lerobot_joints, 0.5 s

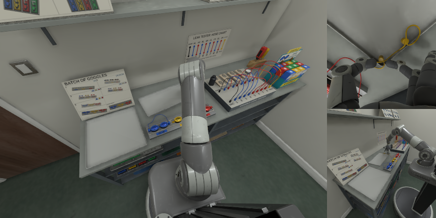R joints 10 57 -25 68 6 70 -23, 690 -284 848, 0 0 -100, 83 -55 0, 22, tips 0 -24 158, 30 123 159, 0 21 160, -30 125 157. Torso joints 729. Base. Camera 14 138 1592, 61 -15 -78, -24 -97 0
{"j1.pos": 10.2, "j2.pos": 57.4, "j3.pos": -25.5, "j4.pos": 68.2, "j5.pos": 5.6, "j6.pos": 70.0, "j7.pos": -23.4, "grip.pos": 15, "thumb_x.pos": 0.0, "thumb_y.pos": -24.3, "thumb_z.pos": 158.3, "index_x.pos": 30.3, "index_y.pos": 122.7, "index_z.pos": 158.9, "middle_x.pos": 0.0, "middle_y.pos": 21.4, "middle_z.pos": 159.8, "ring_x.pos": -30.3, "ring_y.pos": 124.6, "ring_z.pos": 156.8, "t1.pos": 728.7, "forward.pos": 0.0, "left.pos": 0.0, "turn_left.pos": 0.0}

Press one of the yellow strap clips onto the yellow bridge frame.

{"j1.pos": 10.3, "j2.pos": 57.9, "j3.pos": -25.2, "j4.pos": 68.4, "j5.pos": 6.2, "j6.pos": 68.9, "j7.pos": -23.2, "grip.pos": 15, "thumb_x.pos": 0.0, "thumb_y.pos": -24.7, "thumb_z.pos": 158.3, "index_x.pos": 30.3, "index_y.pos": 125.0, "index_z.pos": 156.6, "middle_x.pos": 0.0, "middle_y.pos": 22.0, "middle_z.pos": 160.6, "ring_x.pos": -30.3, "ring_y.pos": 124.0, "ring_z.pos": 157.2, "t1.pos": 728.7, "forward.pos": 0.0, "left.pos": 0.0, "turn_left.pos": 0.0}
